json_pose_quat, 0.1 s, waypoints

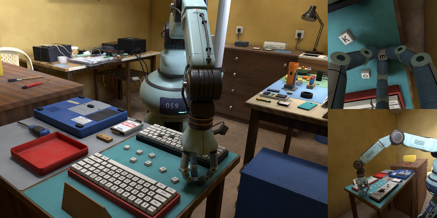R 634 3 838, 0 0 -100, 100 7 0, 13, tips 0 -16 146, 12 7 146, -12 7 146. Base. Camera 1238 -121 1257, -93 5 -35, 5 100 3
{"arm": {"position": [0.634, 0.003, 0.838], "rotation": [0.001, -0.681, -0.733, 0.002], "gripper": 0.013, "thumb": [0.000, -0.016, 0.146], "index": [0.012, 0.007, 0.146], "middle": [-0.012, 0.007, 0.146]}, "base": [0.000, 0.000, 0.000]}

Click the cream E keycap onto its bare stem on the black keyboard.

{"arm": {"position": [0.628, 0.004, 0.862], "gripper": 0.000, "thumb": [0.000, -0.012, 0.145], "index": [0.008, 0.004, 0.144], "middle": [-0.008, 0.004, 0.144]}, "base": [-0.001, 0.001, 0.000]}
